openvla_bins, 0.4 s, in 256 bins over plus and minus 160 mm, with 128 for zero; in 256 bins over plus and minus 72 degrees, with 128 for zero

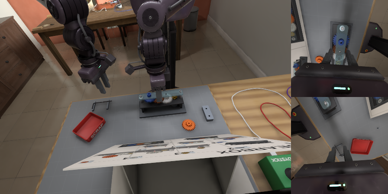R -162 -37 562, 14 66 74, -34 74 -59, 24. L 52 -12 564, 14 65 74, -4 -75 67, 44. Base. Camera 523, -14 -65 -74

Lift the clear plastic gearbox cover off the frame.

128 128 128 128 128 128 56 129 129 129 128 128 128 102 128 128 128
